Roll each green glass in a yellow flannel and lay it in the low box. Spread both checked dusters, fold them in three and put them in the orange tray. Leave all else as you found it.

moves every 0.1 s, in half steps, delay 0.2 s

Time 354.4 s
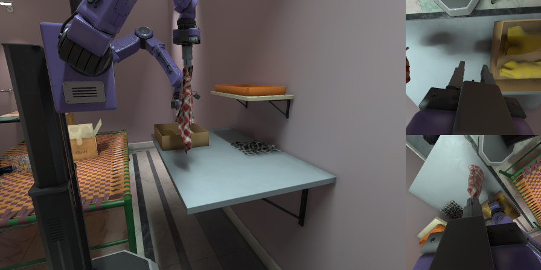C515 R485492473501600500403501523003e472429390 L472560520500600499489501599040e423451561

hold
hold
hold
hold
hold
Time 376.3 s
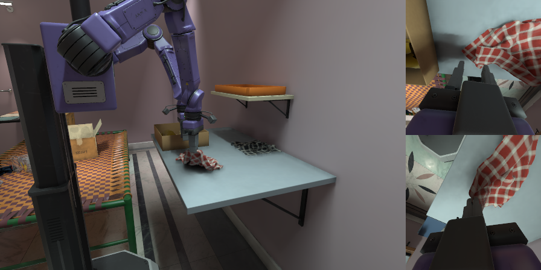C515 R490574460500600500539500592003e475442431 L478571507501600500521500402042e437452544

L511488504
hold
hold
hold
R496502489500504500500 L500502500500492500500
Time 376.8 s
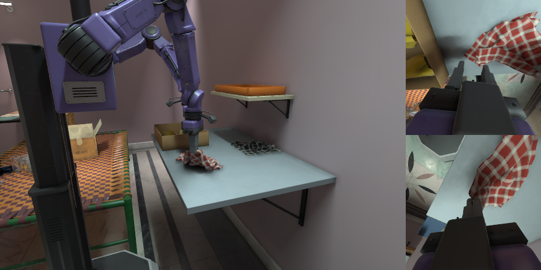C515 R490574459500600500539500592003e475442431 L482566508500600500507500400042e436452547

R494502477500506500500 L500504500500484500500
R488504457500512500500 L498508502500472500500
R486506446500516500500 L498512502500462500500
R482508436500518500500 L496514503500456500500e506496487
R480510435500518500500 L496514503500454500500e506498487
R480510435500518500500 L496514503500454500500
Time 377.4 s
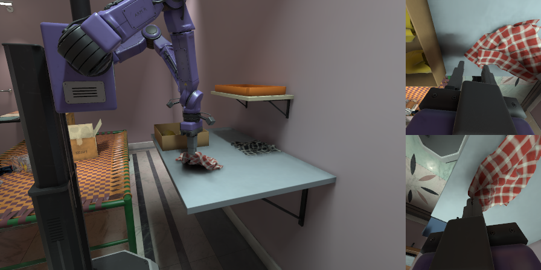C515 R489575454500600500544500590003e474441430 L482567509500600500519500402042e436452545

R480510435500518500500 L498514502500454500500
R482512436498518500500 L499514504500454500500
R482512436498518500500 L498514502500454500500
R481514440498518500500 L499514504500454500500
R481514440500518500500 L496514503500454500500e507496482
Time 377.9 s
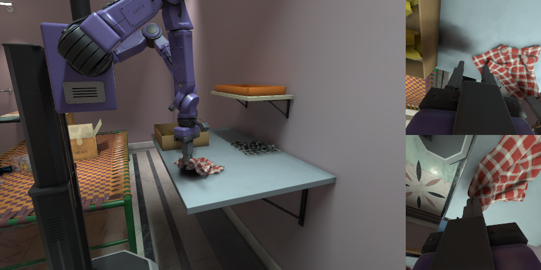C515 R484577440500600500556500583003e475440428 L481571509500600500553500415042e438451540

R481516442500516500500 L497514505500452498500e507496482
R482518444500516500500 L496514503500454500500e507498482
R485516452500514500500 L498512502500460500500e507498482
R487512462500512500500 L498508502500470500500e505498485
R492508477 L500504502500482500500e502498491
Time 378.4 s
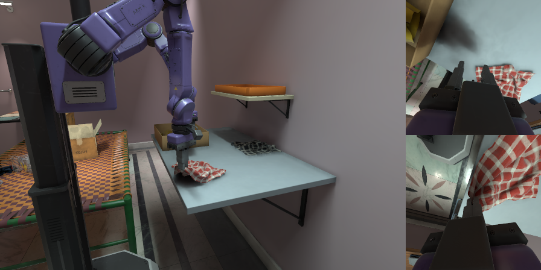C515 R481580429500600500564500576003e476441427 L480573510500600500575500434042e440450537

hold
hold
hold
hold
hold
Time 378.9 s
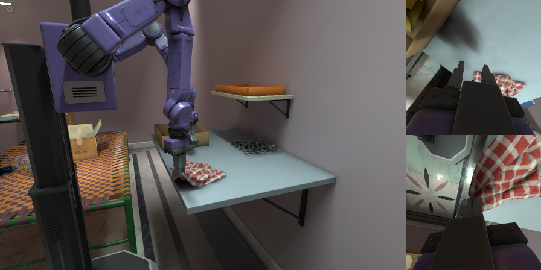C515 R479582424500600500568500573003e478443427 L481574510500600500584500445042e440450535

L498506488
L498514476500502500500
L496524458500504500500
L496532446
L496536436500506500500
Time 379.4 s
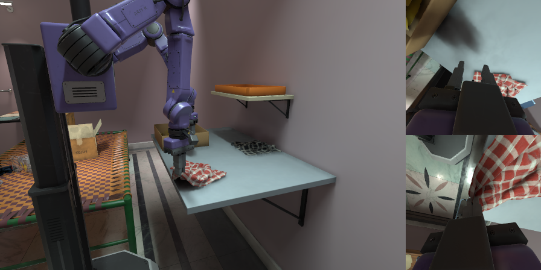C515 R479582424500600500568500573003e478443427 L480576507500600500583500445042e442451533

L495538432500506500500e525528449
L495538432500506500500e523530449
L496536434500506500500e521530449
L496532444e518526454
L498524456500504498500e512520465
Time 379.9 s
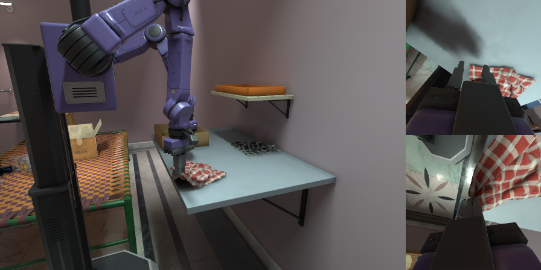C515 R479582424500600500568500573003e478443427 L480584494500600500581501441042e447457522

L499514472e506512479
L499506486e502504489
R500498500 L499502496500502500500
hold
hold
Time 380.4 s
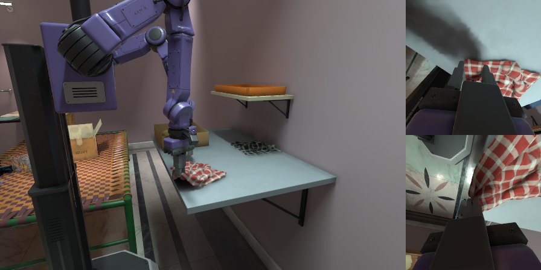C515 R479582424500600500568500573003e478443427 L479587488500600500580500440042e448459517

hold
L502530498500496500500
R500500500 L502558498500492500500e516552497
R504504501 L501568496e519566503
R511508502 L502554498e514556510
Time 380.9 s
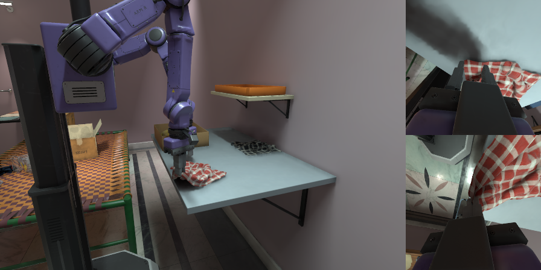C515 R479582424500600500568500573003e478443427 L479591488500600500581500441042e450463517

R519514503 L500532500e508536509
R524522500 L500518500e504522509
R532532498 L500508500500500500497
R536540499 L500506500500500500490
R539544501 L502506500
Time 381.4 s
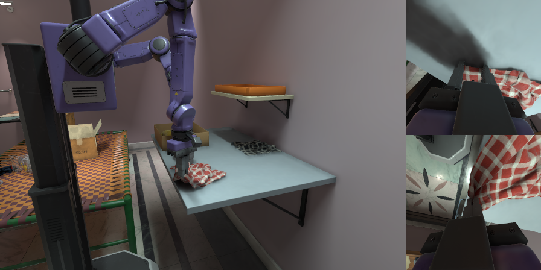C515 R483585424500600500568500573003e481446426 L480597488500600500582500442040e451470519

R535542502500500500520 L506506497500500500492
R525534502 L508506497
R514522501500500500527 L507506495500500500494
R508510501 L509506494
R504498501 L509506494500500500493
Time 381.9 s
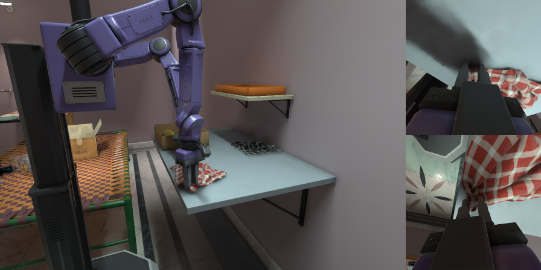C515 R489593424500600500568500573041e486454425 L481598487500600500582500442019e451471519

R502482500 L509506494
R502468502 L509506492500500500495
R504464501500508500500 L509506492
R505466505500516500500 L509506492
R510464508500530500500 L509506494
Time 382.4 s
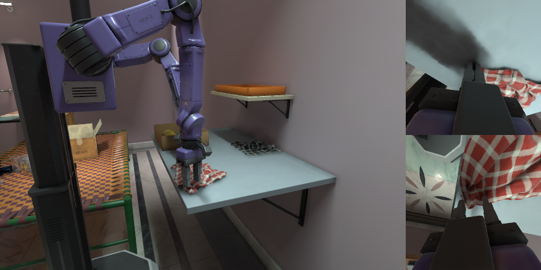C515 R490589424500600500569500573041e485450423 L482598486500600500582500443006e452472519

R515460514500540500500
R517458517500546500500
R520464519500550500500
R520474521500550500500
R525484524500550500500
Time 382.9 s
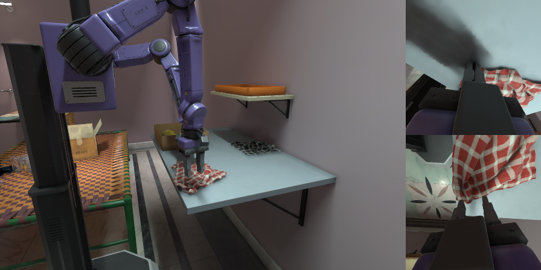C515 R492581427500600500585499552041e482443420 L483598485500600500582500442006e452473519

R527492527500550502500
R532498533500550502500
R536500538500550500500
R536500542500548500500
R539500546500548500500
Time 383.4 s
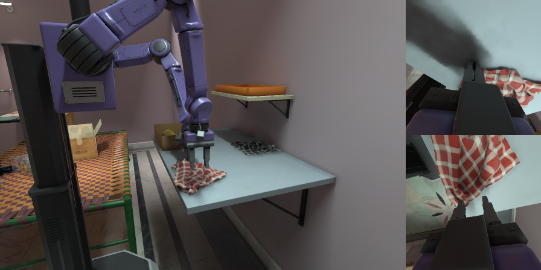C515 R498579432500600500598500519041e481443421 L483598485500600500582500442006e452473519

R539500548500550500500e492514534
R541502547500550500500e493516538
R541502547500550500500
R539502548500550500500
R537504548500550500500
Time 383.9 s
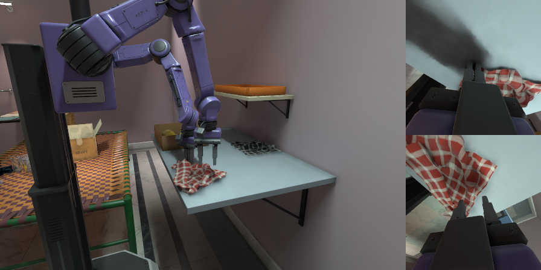C515 R505579442500600500599500484041e479446428 L483598485500600500582500442006e452472519

R537510546500550500500
R537518546500548500500
R537528546500548500500
R537534546500548500500
R530532539500542500500
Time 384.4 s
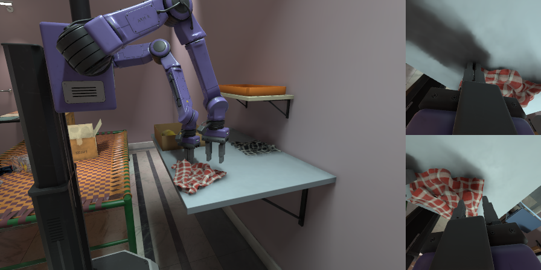C515 R513582451500600500587500451041e479452436 L483598485500600500582500442006e452472519

R524526532500532500500e507536515
R516516519502520500500
hold
hold
hold
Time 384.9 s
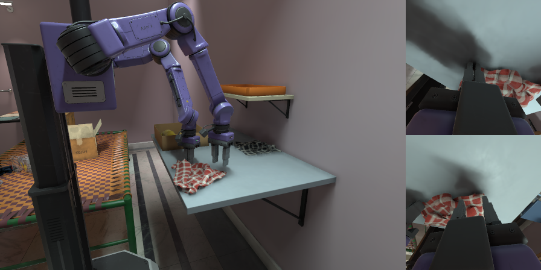C515 R517586457500600500574500433041e480459439 L483598485500600500582500442006e452472519

hold
R502532498498496500500
R503560495498492500500 L500504500
R503570493
R503554495
R502532498
